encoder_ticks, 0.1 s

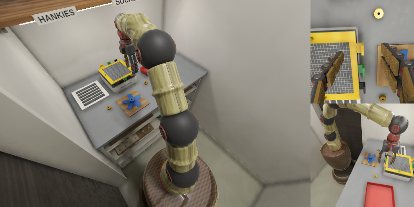R joints 17 23 16 66 0 74 -107, 678 -196 962, 1 -1 -100, -100 -1 -1, 71. Torso joints 29. Base. Camera 34 141 1513, 45 -39 -80, -65 -76 0
2240,2308,2234,2803,2047,2887,827,71,29,0,0,2048

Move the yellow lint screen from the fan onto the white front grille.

2240,2307,2236,2806,2046,2883,827,71,29,0,0,2048
